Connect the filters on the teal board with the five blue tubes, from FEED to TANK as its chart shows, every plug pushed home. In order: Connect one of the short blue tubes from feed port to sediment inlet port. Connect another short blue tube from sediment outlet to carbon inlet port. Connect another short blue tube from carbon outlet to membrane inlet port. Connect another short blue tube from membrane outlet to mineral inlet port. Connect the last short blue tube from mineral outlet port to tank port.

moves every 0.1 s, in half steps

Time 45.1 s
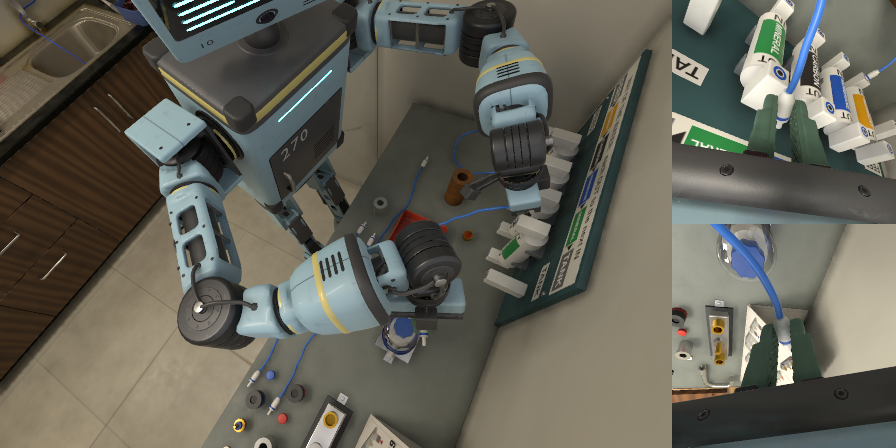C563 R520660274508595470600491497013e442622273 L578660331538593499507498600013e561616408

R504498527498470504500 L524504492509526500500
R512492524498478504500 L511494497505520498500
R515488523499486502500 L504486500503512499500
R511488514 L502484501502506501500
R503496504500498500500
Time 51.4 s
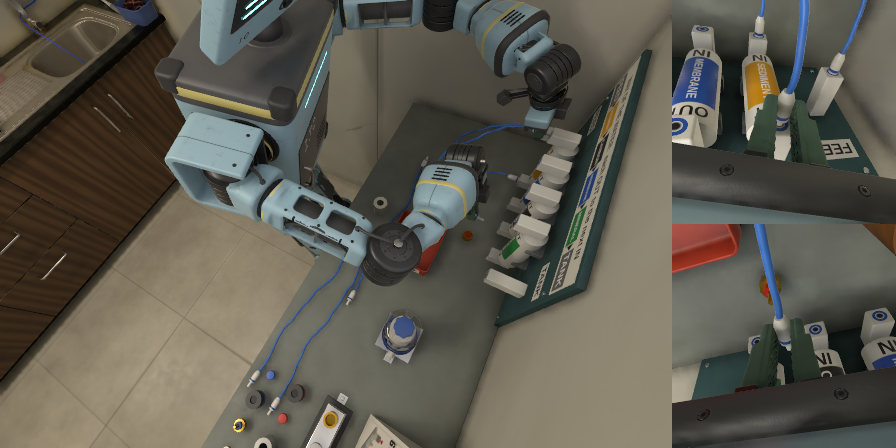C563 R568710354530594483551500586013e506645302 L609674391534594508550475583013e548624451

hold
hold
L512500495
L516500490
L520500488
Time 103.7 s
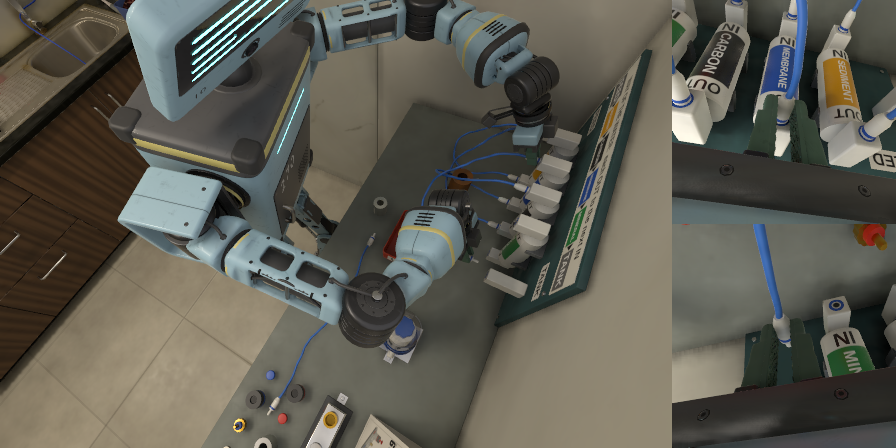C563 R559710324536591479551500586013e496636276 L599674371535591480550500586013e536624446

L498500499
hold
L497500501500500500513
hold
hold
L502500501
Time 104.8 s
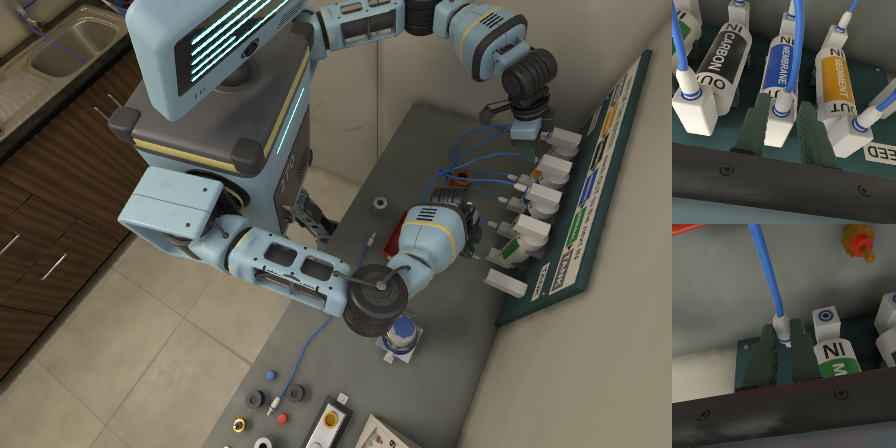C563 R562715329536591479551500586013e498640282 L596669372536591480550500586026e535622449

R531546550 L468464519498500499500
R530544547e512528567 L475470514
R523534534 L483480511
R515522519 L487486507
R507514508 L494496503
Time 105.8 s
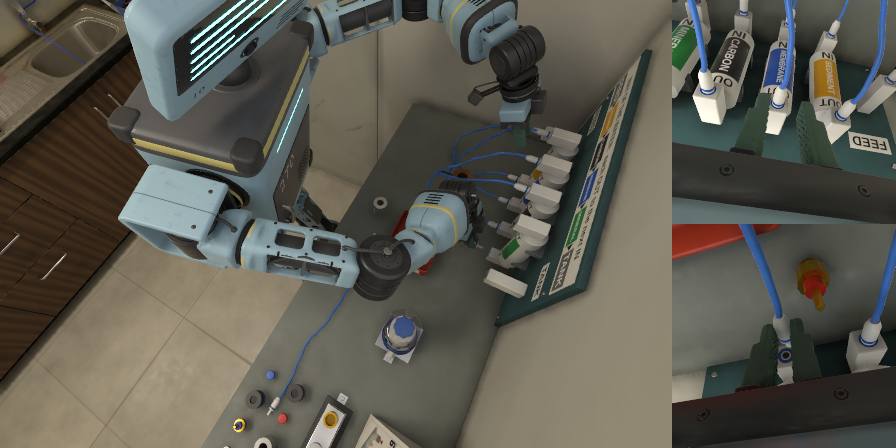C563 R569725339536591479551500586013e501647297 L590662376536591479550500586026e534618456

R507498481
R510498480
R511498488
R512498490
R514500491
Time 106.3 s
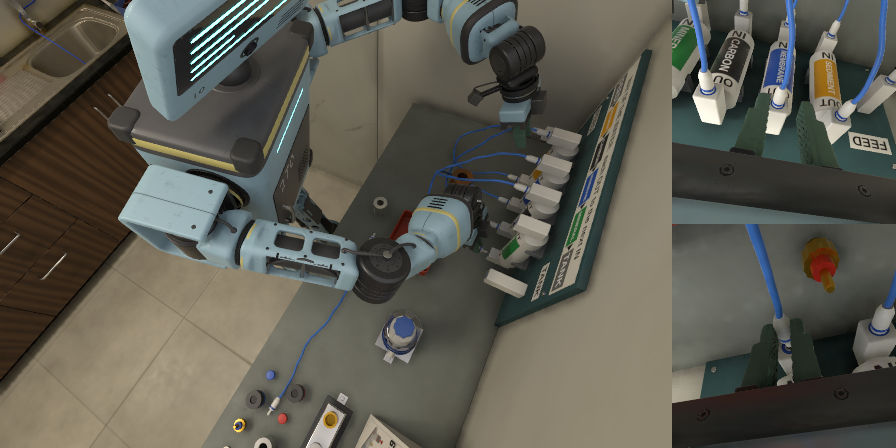C563 R572724336536591479551500586013e501647296 L590662376536591479550500586026e534618456

R514500491
R514500491
R510498494498500499500
hold
hold
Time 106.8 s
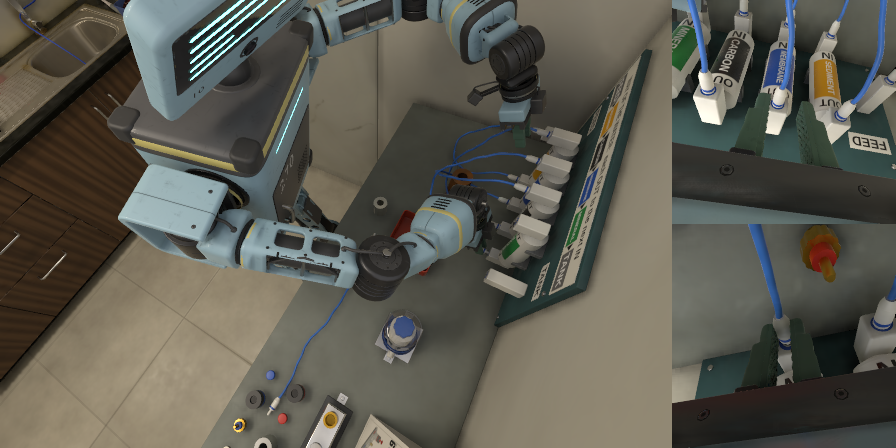C563 R574725335535591479551500586013e501648297 L590662376536591479550500586026e534618456

R513498489
R519498481
R522498475
R526498471
R531498466
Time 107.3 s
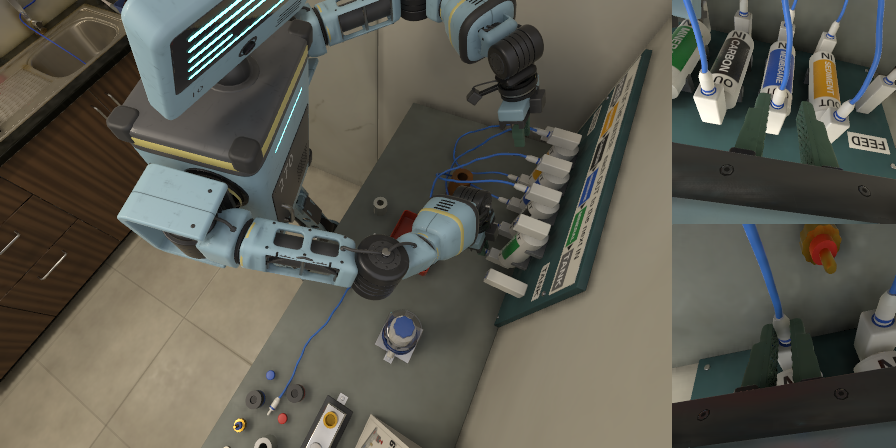C563 R575725334534592481550500587013e501648297 L589661377536591479550500586026e534618456

R529498466
R529498466
R527498469
R518498478
R509498487e503490499
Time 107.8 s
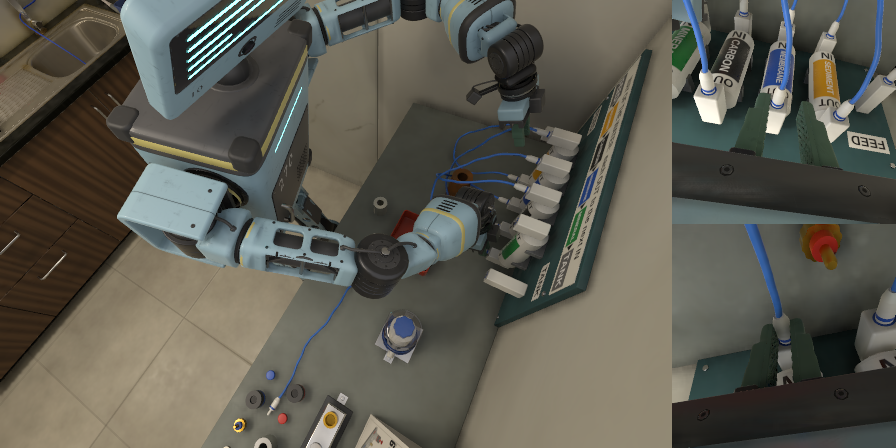C563 R576725334534592481550500587013e501648298 L589661377537591479550500586026e534618456

R503498495
R497498501 L501502498
R496498503
hold
hold
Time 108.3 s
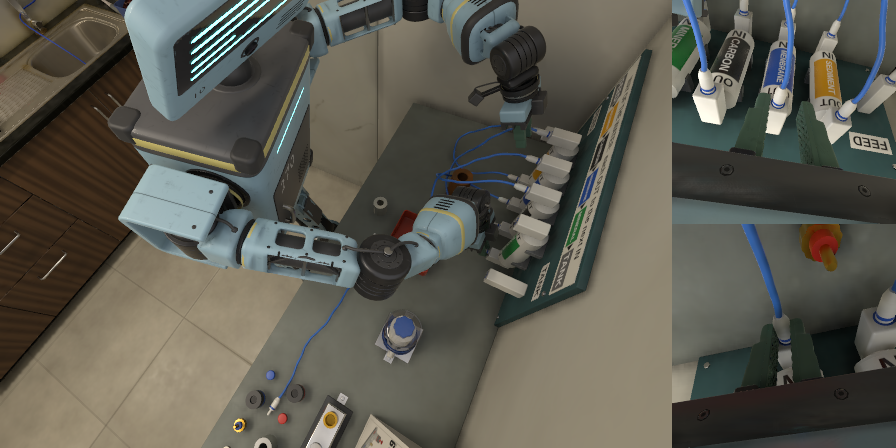C563 R576725334536591479551500586013e501647297 L590662376536591479550500586026e534618456

R500500500500500500500
hold
hold
hold
R497500501500500500513
hold
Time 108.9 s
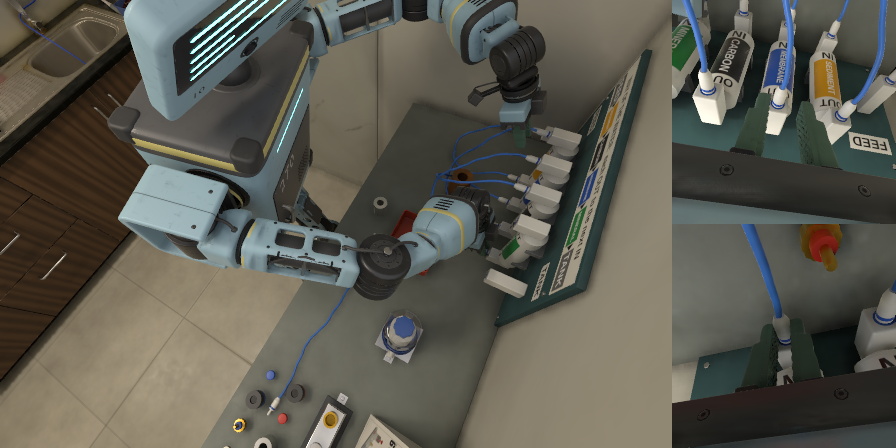C563 R575725334536591479551500586020e501647297 L590662376536591479550500586026e534618456

hold
R500498500
R497490501 L494502499
R485472503500504500500 L477512497500496500500
R466462496500510500500 L454522497500490500500
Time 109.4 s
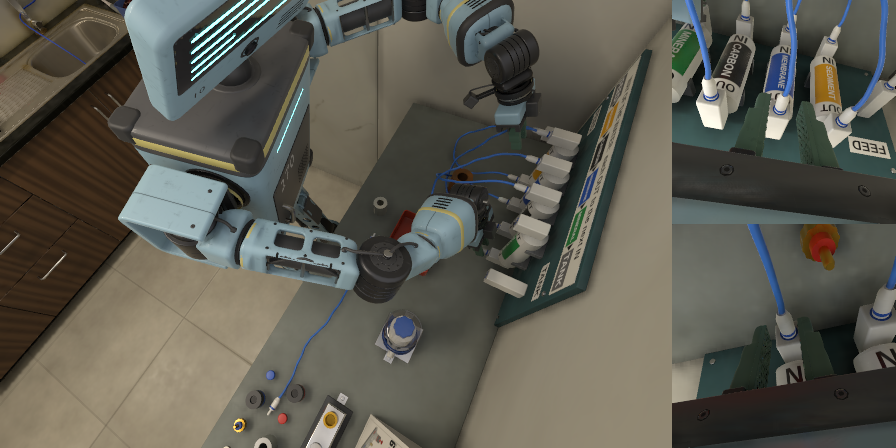C563 R573721334536591478552500585026e501646296 L586664376537591480549500587026e533619456

R439470478500518500500 L437530496500482500500
R418490458501526498500 L430530495500476500500
R412506448501532498500e478492430 L434528493500474500500
R410512442501534498500e475496435 L437526492500472500500e503498490
R410508444500534500500e471500438 L438528493500470500500
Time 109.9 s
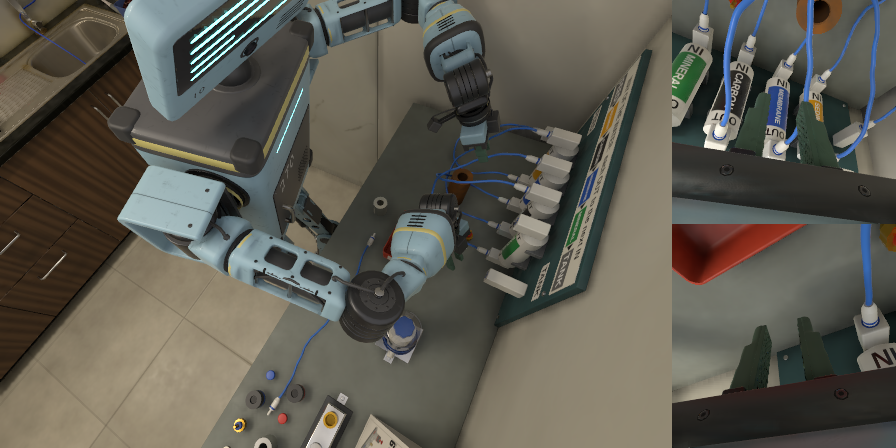C563 R551720322531590470572498569026e496642279 L569671374541591489527500596026e533620457

R406502447500532500500e468502441 L437530492500470500500
R405500453500532500500e466504444 L436536489499470502500
R404504455500530500500e466506449 L438538488499470502500
R404514459500526500500e464512452 L442540490500472500500
R408522461498520499500e462516456 L448540491500476500500
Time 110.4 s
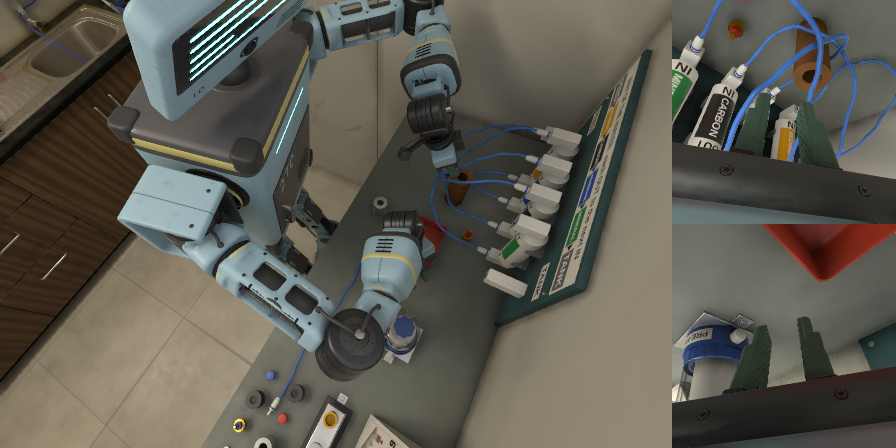C563 R526721310523590463588497548026e487644264 L552681372542591500501500600026e535623449

R414526462498518499500e462518460 L453536491500480500500
R425522466500514500500e467516465 L461530493500486500500
R443516475500508500500e474510473 L471522494500492500500
R464508483500504500500 L481512497500496500500
R486502493 L490504497
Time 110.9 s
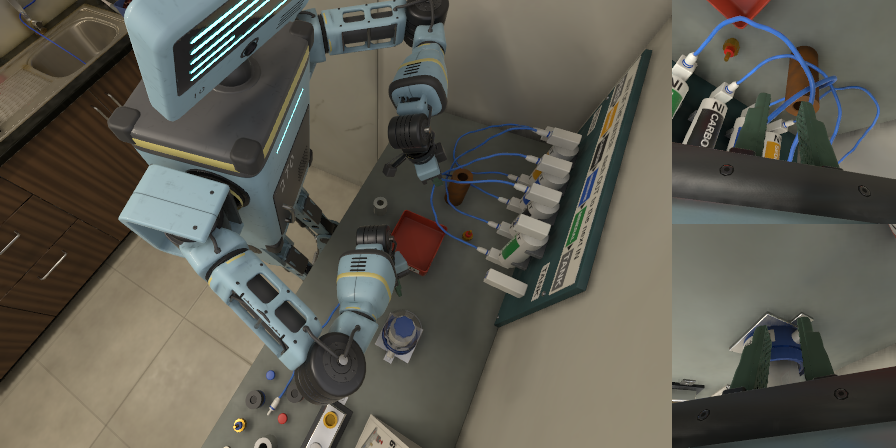C563 R510725303520590461592496540026e478647255 L544687370542591504491500600026e536628443

R496502500
hold
hold
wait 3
L501498498
hold
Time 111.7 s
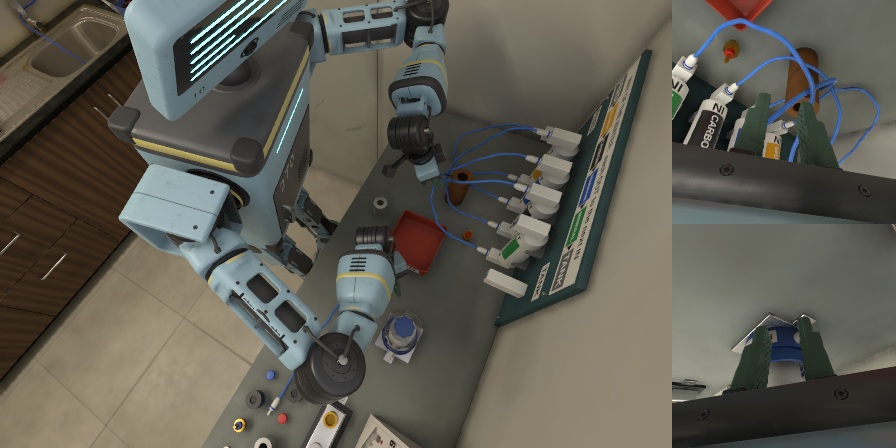C563 R510725303520590461592497540026e478647255 L544687370542591504491500600026e536628443

hold
hold
B498499500
B489497500
B474493500
L493498501 B460488500
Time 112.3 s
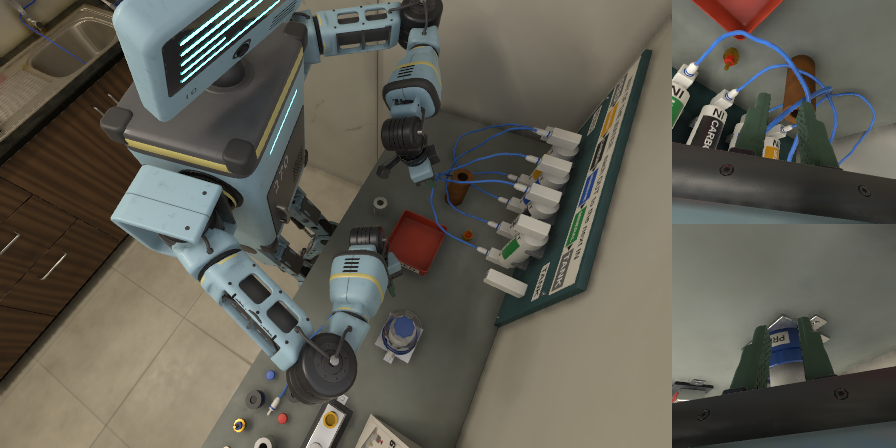C563 R504726303520590461592497540026e473647255 L538688370541591504491500600026e531628443

B450485500
B446485500
B447486500
B455488500
B467491500
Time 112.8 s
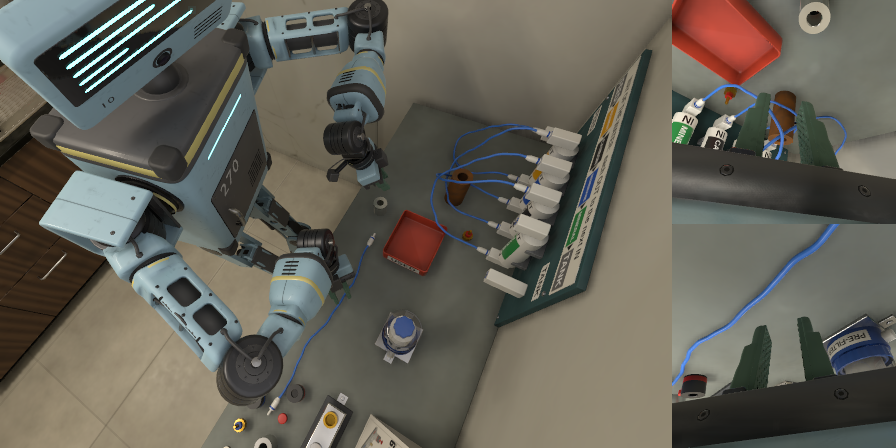C563 R474725302520590461592496540026e445647254 L508687369542591504491500600026e503628442

B483495500
hold
hold
hold
hold
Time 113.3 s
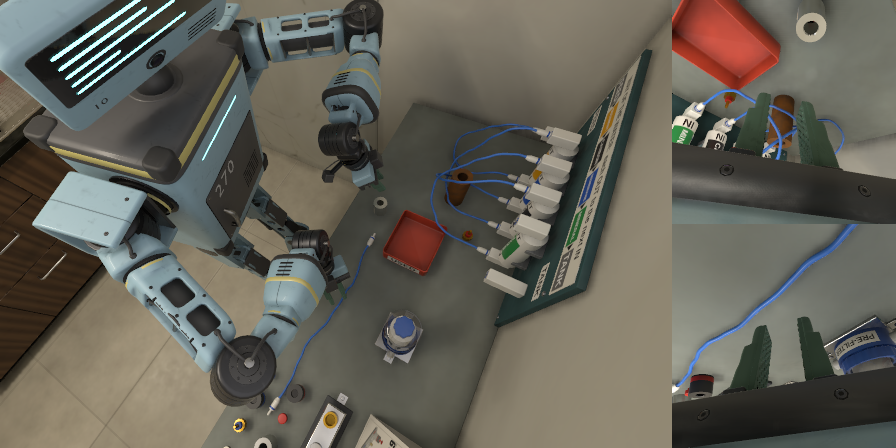C563 R473726302520590461592497540026e441647254 L507688369542591504491500600026e499628442

hold
hold
hold
hold
hold
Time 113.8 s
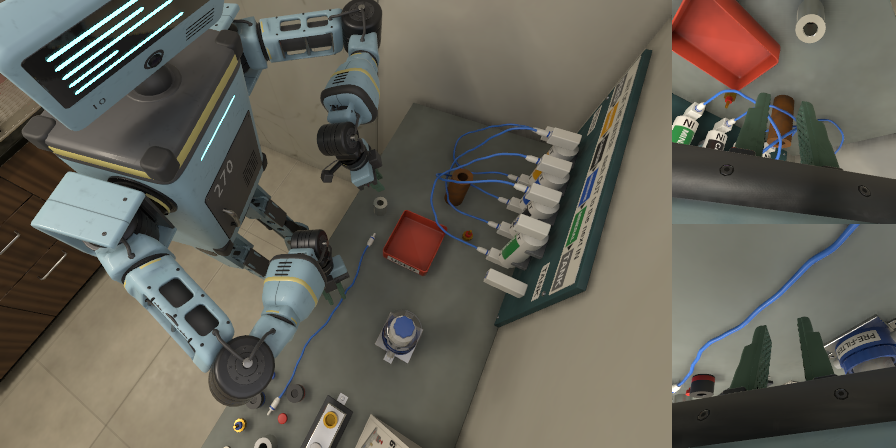C563 R472725302520590461592497540026e441647254 L507688369542591504491500600026e499628442

hold
R488498480500506500500 L495514488500494500500
R476498459500512500500 L491530478500488500500
R465496441501520498500 L487540469500478500500
R460492434501530498500e451488456 L484542465500470500500
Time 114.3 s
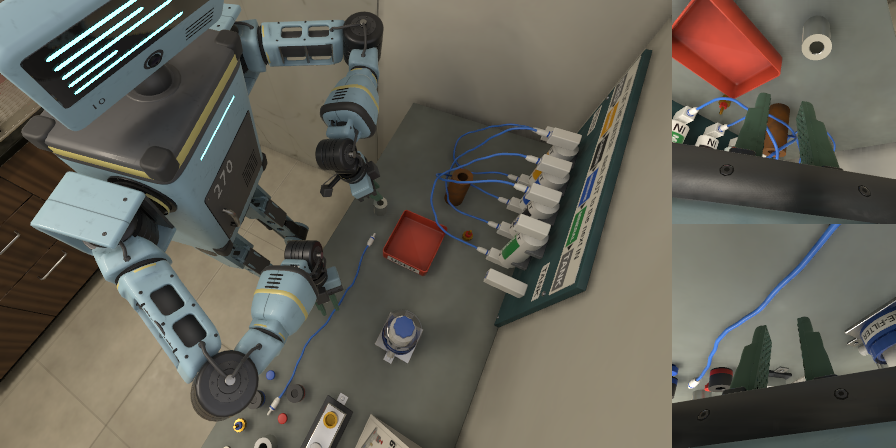C563 R467724293516590459596496529026e435647248 L504694364541591509479500598026e499632435

R455492434501534498500e448486457 L483544467500468500500
R455494434501534498500e442488459 L485542472501468498500
R453494430499534497500e435488460 L489542474501468498500
R448494426499534497500e428486461 L490542472498466499500
R446494422501534498500e421482461 L490540472498466499500
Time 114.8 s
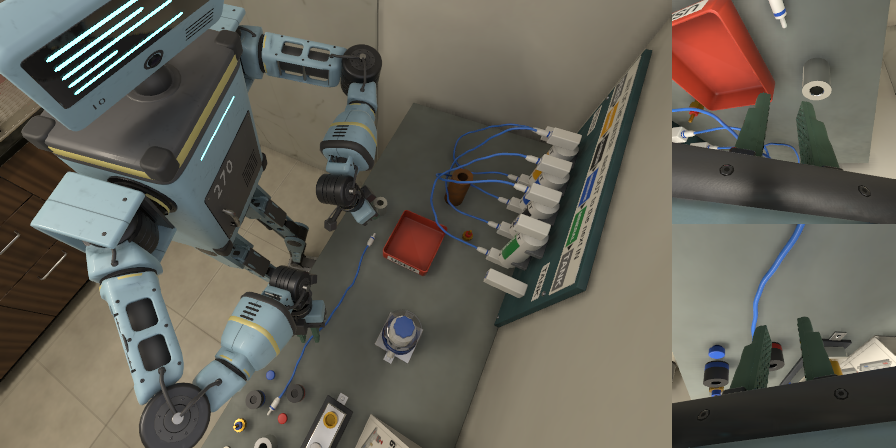C563 R454723274504590456600494497026e418643237 L501706356537591521449500586026e497642420

R445492420501534498500e415480465 L488538471500468500500
R447490421499534497500e414478471 L489534469500468500500
R448490421501534498500e414480478 L487532469500466500500
R450492422501534498500e417478482 L488534467500466500500
R452496423500532500500 L487536469500468500500
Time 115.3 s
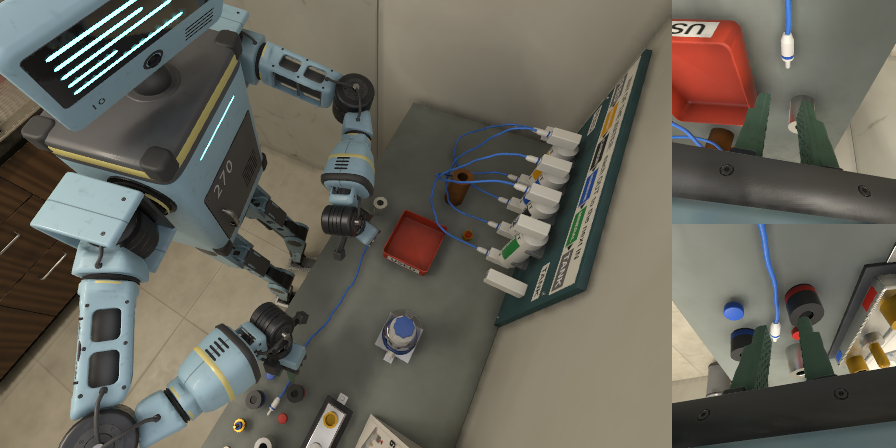C563 R440721252492590458594492466026e394637230 L498715348528591532425499566026e491650407

R461506432499532497500 L488540471499470497500
R467518442499528497500 L490548477498472499500
R479528462500520500500 L496546487498482499500
R490530479500512500500 L500538496500490500500e489514487
R497520492 L500524500500496500500e494504495
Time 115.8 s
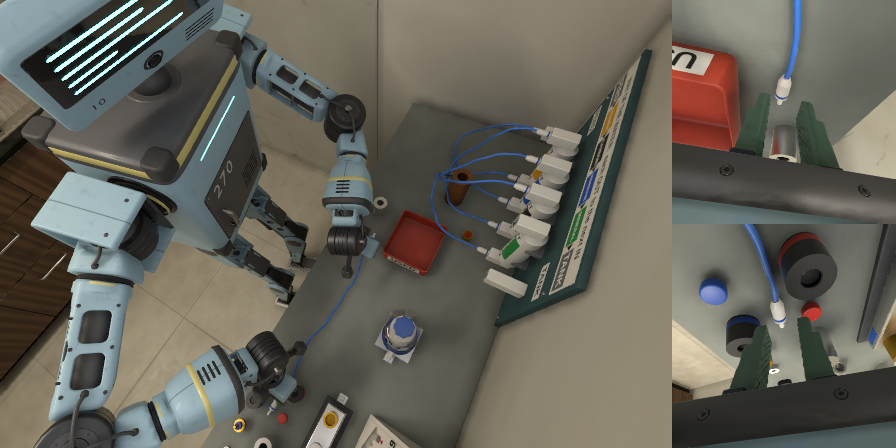C563 R434726241485590460585491448026e385636229 L496727344521591537414499551026e485657398

R499506497
hold
hold
hold
hold
R497510496500502500500 L503508506
